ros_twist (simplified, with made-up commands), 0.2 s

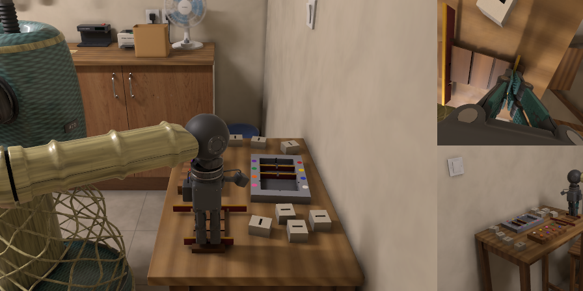R 757 -261 34, 0 0 -100, 35 -94 0, 3. Camera 1008 -863 571, -32 84 -45, 94 35 0

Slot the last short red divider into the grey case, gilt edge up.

twist: {linear: {x: 0.004, y: 0.009, z: 0.077}, angular: {x: 0.00, y: 0.00, z: 0.00}}
gripper: {position: 0.000}
